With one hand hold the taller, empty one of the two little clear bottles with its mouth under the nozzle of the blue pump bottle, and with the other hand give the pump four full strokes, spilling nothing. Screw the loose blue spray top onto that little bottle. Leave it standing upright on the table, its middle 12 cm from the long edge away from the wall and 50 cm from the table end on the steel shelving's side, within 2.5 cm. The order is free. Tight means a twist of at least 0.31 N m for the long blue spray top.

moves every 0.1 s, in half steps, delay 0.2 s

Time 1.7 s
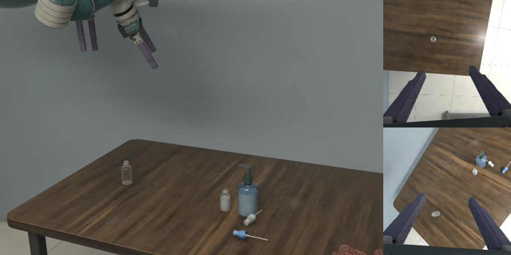C518 R469572636540584537510537407080e418527565 L411575692511598483477486404080e364517740

hold
Re495508504
Re489520509
Re484530513
R508500498498498499500e494524516 L502500501499500494480
R528500497496496499500e521508512 L506502502497500486500
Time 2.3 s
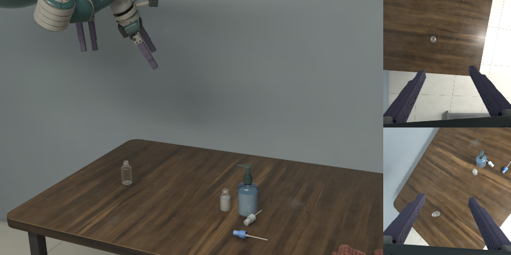C518 R469572635540584537510537407080e417529566 L411575692511598483477486404080e364517740

R554498495491492499500e549490509 L512506503493500474500
R578494492487490498500 L517510504490502462500
R593492488485488497500 L517510507489502452500
R601492486484486494500 L520508506490502447500
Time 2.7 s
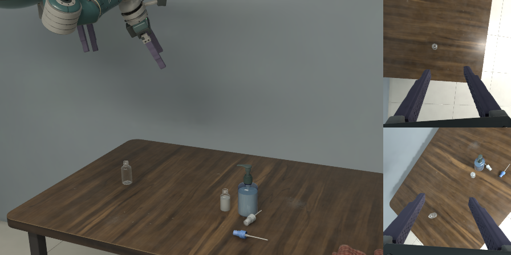C518 R479572635539586534514531406080e424529569 L413576692527594479474486404060e357520743

R605492484486484493500 L520506506490500447500
R605490484485482490500e567438519 L520504509490500447500
R604490481486482488500e559442523 L519504508492500447500
R604488478486484486500e546466528 L519502508492500447500
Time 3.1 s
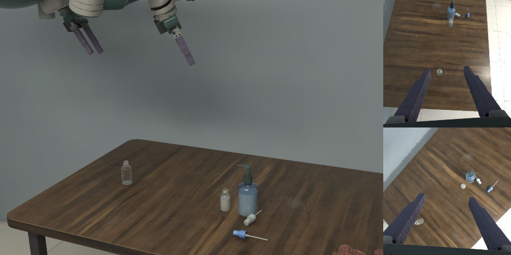C518 R497571632538587530524522405080e436522571 L417577693555579473470489405060e343524744

R602488477486484481500 L517502507493498450500e427544461
R598488479487484479500 L514500507493498450500e427556444
R586492483489484481500 L510502507494498455500e439554437
R567494490491486482500 L507502507496498466500e460538452
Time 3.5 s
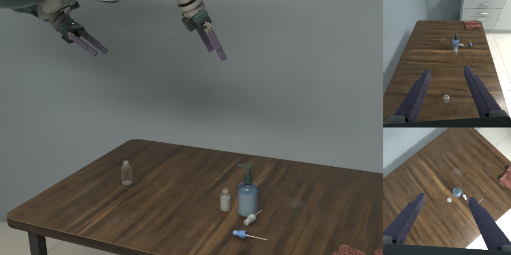C518 R520568627545585526538508408080e448516579 L421578695581550469467496406060e324533737

R548498493493490486500 L506500506498498477500
R523502498 L503500502
hold
L501500498498498499500
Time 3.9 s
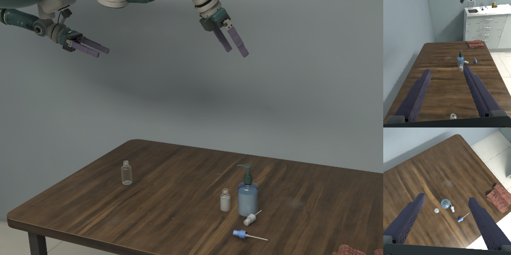C518 R530567625551582525544500410080e450519584 L422578696589535469467501406060e319539730

R499500502501500498500 L500500500
hold
hold
hold
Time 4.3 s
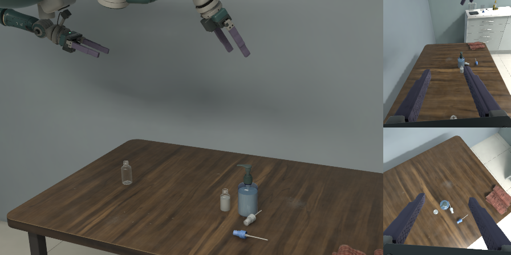C518 R530567625551582525544500410080e450519584 L422578696589534470468500405060e318539729

R500504500 L500504500
R500510500e502510501 L500510500e501510503
R500520500e502522501 L500520500e501520503
R500530500e500532500 L500530500e501530503
R500538500e500538500 L500538500e500538500
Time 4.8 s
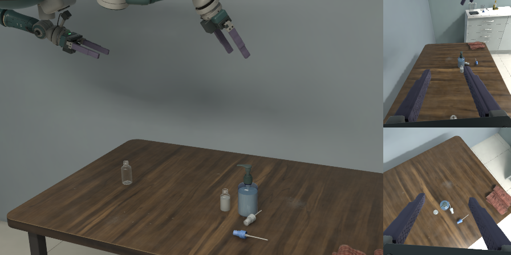C518 R530569625551582525544500410080e450521584 L422580696589534470468500405060e318541729

R500546500e500544500 L500546500e500544500
R500554500e499548502 L500554500e501548498
R500554500e499548502 L500554500e502548497
R500550500e499546502 L498548499e501546498
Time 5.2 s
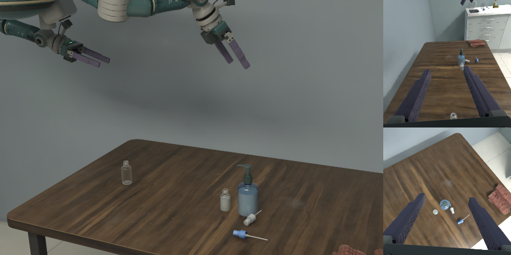C518 R530578625551582526544500410080e450529584 L422589696589534470468500405060e319549729

R500544500e500544500 L500544500e500544500
R500542500e500544500 L500544500e502544501
R500544500e500544500 L500546500e502544501
R500542500e500544500 L500544500e502544501
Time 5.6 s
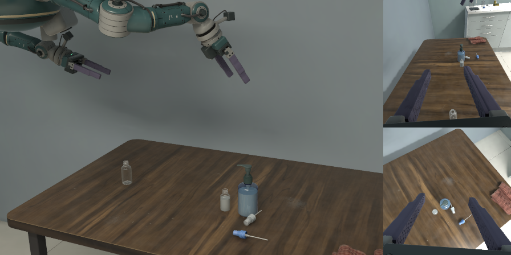C518 R530588625551582525544500410080e450539584 L422599696589534470468500405060e319559729

R500540500e500542500 L500540500e499542502
R500542500e500542500 L500542500e500542500
R500540500e500540500 L500540500e499542502
R500544500e500542500 L500544500e502544501
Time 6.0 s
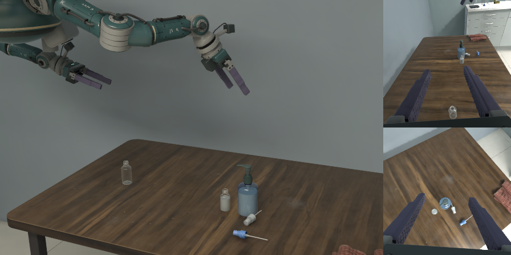C518 R530597625551582526544500410080e450547584 L422607696589534470468500405060e319567729

R500542500e500544500 L500542500e501544503
R500546500e500546500 L500546500e502546501
R500544500e500544500 L500544500e499544502
R500546500e502544501 L500546500e500544500
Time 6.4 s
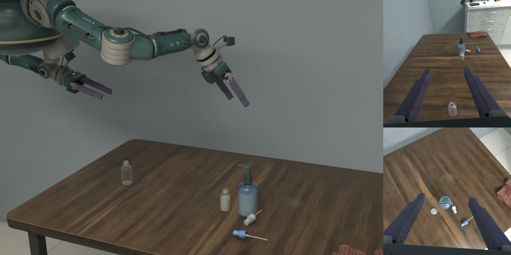C518 R530605625551582526544500410080e450556584 L422616696589534470468500405060e319576729

R500542500e500544500 L500542500e500542500
R500544500e500544500 L500544500e500542500
R500540500e500542500 L500540500e501542503
R500544500e502544501 L500544500e502544501
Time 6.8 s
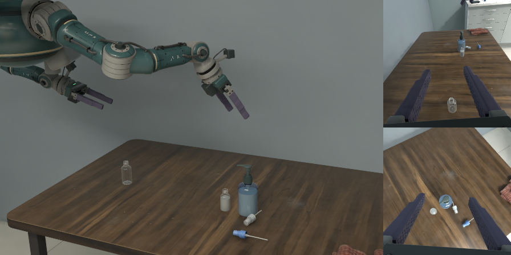C518 R530613625551582526544500410080e450563584 L422624696589534470468500405060e319583729

R500544500e500544500 L500544500e500544500
R500542500e500542500 L500542500e500542500
R500542500e500542500 L500542500e500542500
R500540500e500540500 L500540500e501540503
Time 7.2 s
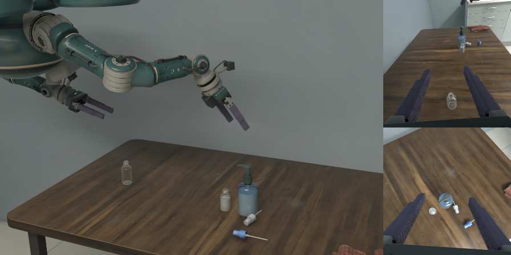C518 R530623625551582526544500410080e450574584 L422634696589534470468500405060e319594729

R500542500e500542500 L500544500e502542501
R500542500e500542500 L500542500e499542502
R500538500e500542500 L500538500e499542502
R500532500e501538498 L500530500e498538503
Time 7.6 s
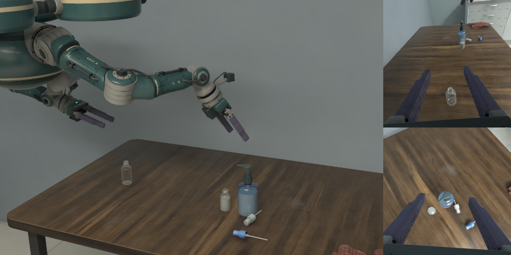C518 R530631625551582526544500410080e450582584 L422642696589534470468500405060e319602729

R500522500e501528498 L500524500e498530503
R500514500e501516498 L500514500e499516502
Le499506502
R500502500
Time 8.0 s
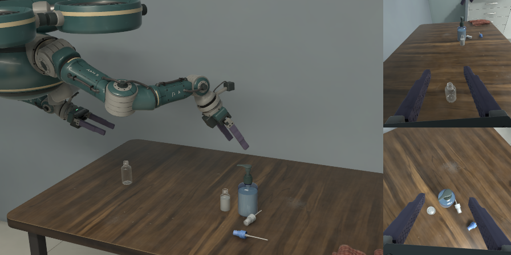C518 R530636625551582526544500410080e450588584 L422647696589534470468500405060e318608729

hold
hold
R500504500 L500504500
R500514500e500512500 L500512500e502510501
R500528500e500526500 L500526500e502526501
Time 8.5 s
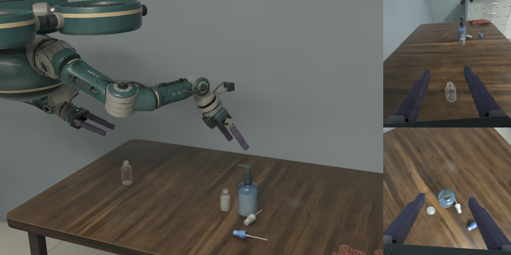C518 R530636625551582526544500410080e450588584 L422647696589534470468500405060e318608729

R500542500e500542500 L500542500e500540500
R500552500e499548502 L500554500e501548498
R500556500e499550502 L500556500e502548497
R500552500e499546502 L498550499e501546498
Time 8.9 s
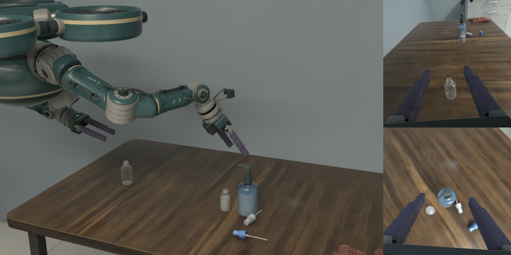C518 R530644625551582526544500410080e450595584 L422655696589534470468500405060e319615729

R500546500e500544500 L500546500e500544500
R500542500e500542500 L500542500e500542500
R500538500e500542500 L500540500e501540503
R500540500e500542500 L500540500e499540502
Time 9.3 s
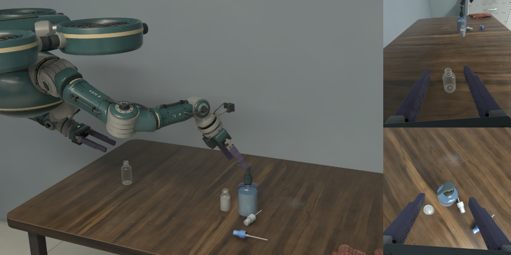C518 R530654625551582526544500410080e450604584 L422665696589534470468500405060e319624729

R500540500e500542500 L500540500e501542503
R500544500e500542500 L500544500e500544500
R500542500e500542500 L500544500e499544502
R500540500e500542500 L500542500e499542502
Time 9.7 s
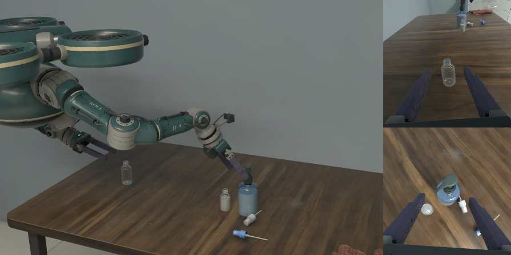C518 R530662625551582526544500410080e450613584 L422673696589534470468500405060e319633729

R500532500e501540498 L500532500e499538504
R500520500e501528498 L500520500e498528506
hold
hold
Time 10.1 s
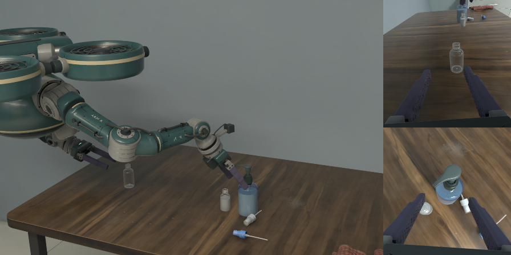C518 R530668625551582526544500410080e450619584 L422679696589534470468500405060e319639729

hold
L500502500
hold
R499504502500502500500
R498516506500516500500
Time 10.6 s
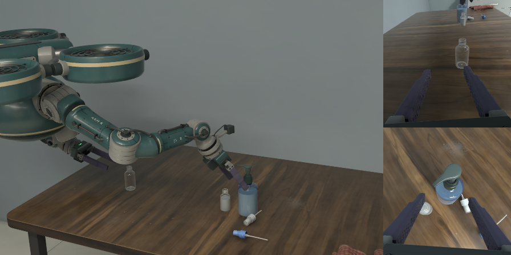C518 R530669625551582526544500410080e450621584 L422680696589534470468500405060e318641729

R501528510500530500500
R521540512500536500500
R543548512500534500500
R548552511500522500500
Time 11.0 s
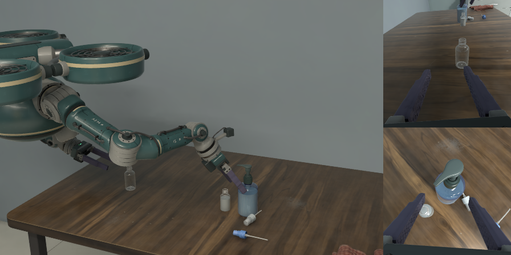C518 R531674626555582517529500404080e451625588 L422680696589534470468500405060e318641729

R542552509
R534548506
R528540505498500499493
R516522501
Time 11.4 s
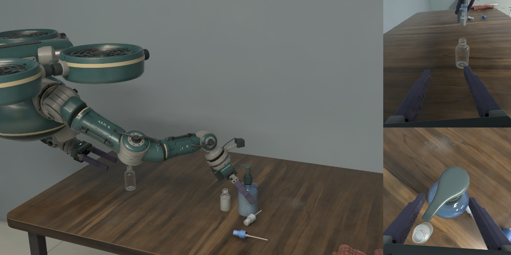C518 R540684628556582512519501402080e455628602 L422680696589534470468500405060e318641729

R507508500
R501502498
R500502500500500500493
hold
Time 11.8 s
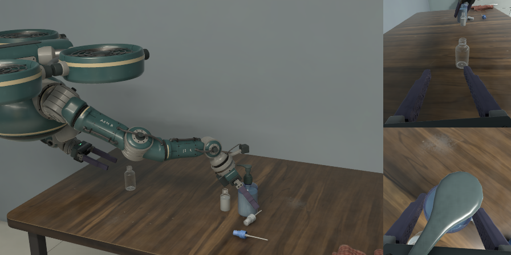C518 R542687629556582511519500402073e456628607 L422680696589534470468500405060e318641729

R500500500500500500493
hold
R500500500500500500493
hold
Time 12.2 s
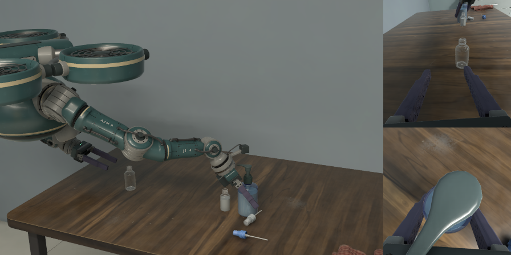C518 R542687629556582511519500402062e456628607 L422680696589534470468500405060e318641729

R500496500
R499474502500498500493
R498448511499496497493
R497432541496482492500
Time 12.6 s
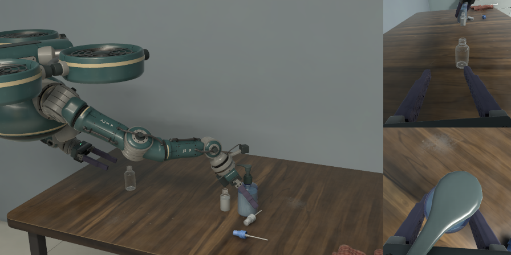C518 R542685629556582511520500402059e456628606 L422680696589534470468500405060e318641729

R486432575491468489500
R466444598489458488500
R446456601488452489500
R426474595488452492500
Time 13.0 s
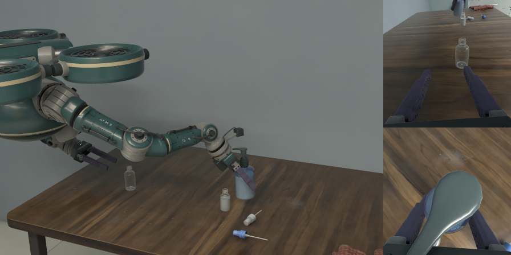C518 R539673641559579517537493407059e455627603 L422680696589534470468500405060e318641729

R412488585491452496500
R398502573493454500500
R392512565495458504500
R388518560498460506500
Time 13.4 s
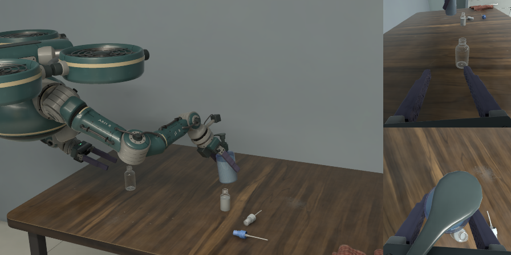C518 R522669659554578530564484425059e454628598 L422680696589534470468500405060e318641729

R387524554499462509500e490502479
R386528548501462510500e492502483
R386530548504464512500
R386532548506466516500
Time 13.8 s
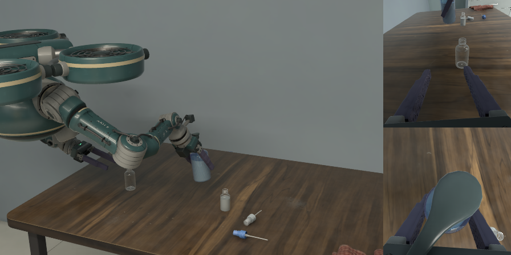C518 R499674670541581542582487445059e451629594 L422680696589534470468500405060e318641729

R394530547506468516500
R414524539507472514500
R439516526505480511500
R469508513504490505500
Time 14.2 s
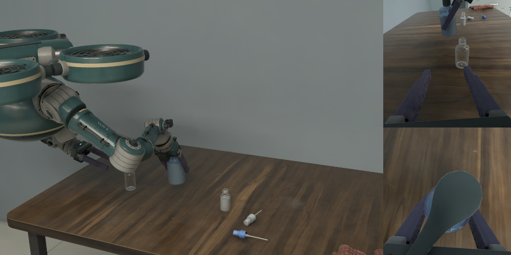C518 R478680679523582552593497464059e450632594 L422680696589534470468500405060e318641729

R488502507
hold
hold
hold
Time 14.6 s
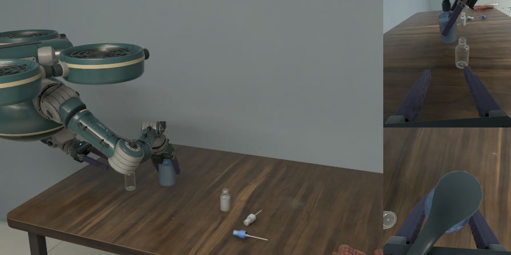C518 R474681680519582554595500468059e449632594 L422680696589534470468500405060e318641729

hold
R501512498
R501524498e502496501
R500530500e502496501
